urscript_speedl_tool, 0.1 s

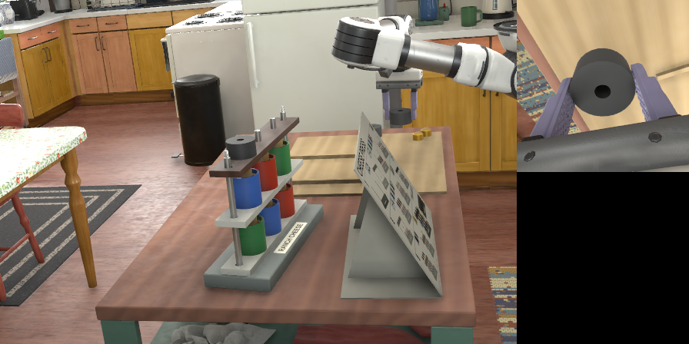R 318 489 1831, 0 100 1, -94 0 34, 56. Base. Camera 1501, -3 31 95, 99 10 0

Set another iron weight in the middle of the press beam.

speedl(in_tool([0.243, 0.089, -0.102, 0.00, 0.00, 0.00]), a=5)
rq_move(137)
set_base([0.000, 0.000, 0.00])
